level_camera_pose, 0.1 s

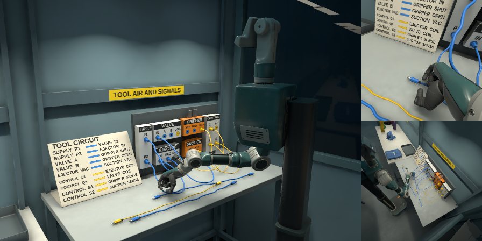R -78 630 1310, -31 88 -36, -68 5 73, 14, tips 17 27 106, 17 68 108, 7 43 75, -10 40 66, -21 40 59. Base. Camera 661, 0 21 98, 100 -1 0
R481658577469588464432505573014t500500500i500500500m500500500r500500500l500500500 B500500500

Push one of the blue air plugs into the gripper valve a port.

R478659577468588465434505575014m500500499r500500499
